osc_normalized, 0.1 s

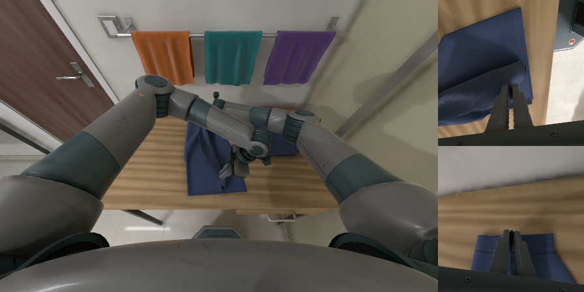R 795 91 846, 56 35 -75, 1 -91 -42, 8. L 398 -16 885, 0 41 -91, -100 1 1, 8. Base. Head 0 54. Camera 130 0 1483, 58 0 -82, 0 -100 0

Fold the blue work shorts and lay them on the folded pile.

[0.001, -0.020, -0.020, 0.014, 0.011, 0.000, 0.93, -0.003, -0.051, -0.061, 0.030, -0.003, -0.002, 0.89, 0.000, 0.000, 0.000, 0.000, 0.000]
